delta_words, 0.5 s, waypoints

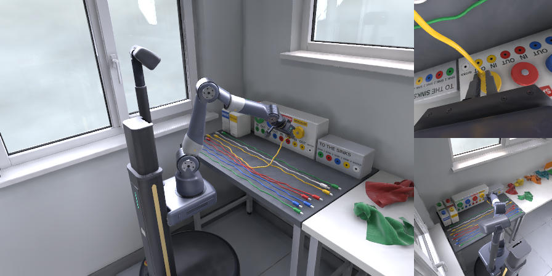R 403 675 1418, 56 74 38, -56 0 83, 14. Base. Camera 812, -3 42 91, 100 6 0

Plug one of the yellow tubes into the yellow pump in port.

R left 9 down 25 away 30 ccw 1 close 14 B500500500
